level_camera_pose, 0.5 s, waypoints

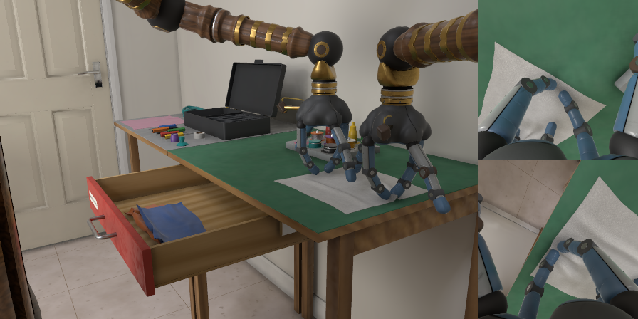R 301 296 815, 0 100 0, -26 0 96, 195, tips 0 -148 155, 11 0 178, 0 136 163, -11 0 177. L 197 294 1003, -1 100 -1, -27 1 96, 195, tips 0 148 155, 18 0 180, 0 -138 162, -15 0 179. Base. Camera 1134, -1 26 97, 100 3 0
R575574454500600500474500596195t500500500i500500500m500500500r500500500 L549573501499600499473501596195t500500500i500500500m500500500r500500500 B500500500

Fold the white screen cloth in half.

R575573454i494500498r505500498 L549573501500600499473501596195t500499500i497500499m500499499
